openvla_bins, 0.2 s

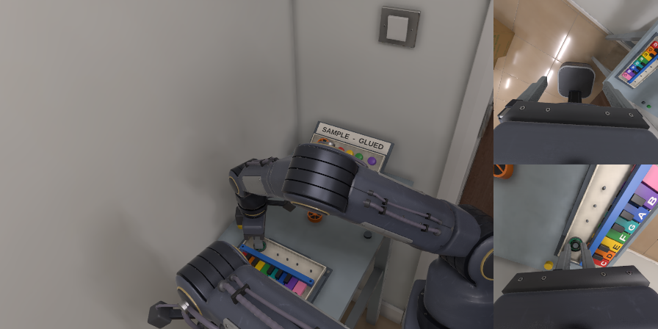R 31 191 1064, 12 73 68, -9 69 -72, 18. L -9 293 629, 12 73 68, 13 -69 72, 110. Base. Camera 901, -12 -73 -68

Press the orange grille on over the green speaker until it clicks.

134 117 123 127 120 121 43 128 128 128 128 128 128 255 128 128 128
